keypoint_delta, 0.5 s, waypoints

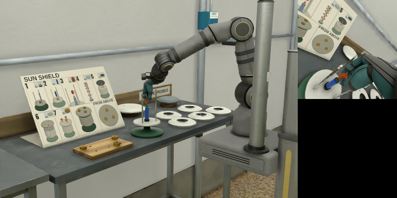R -5 365 1593, -9 99 5, -33 -8 94, 6, tips 11 29 104, 19 49 106, 3 45 105. Base. Camera 1355, 0 22 98, 100 0 0

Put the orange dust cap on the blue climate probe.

R498511500499501508503501496t503515494i498488495m500498499 B500500500
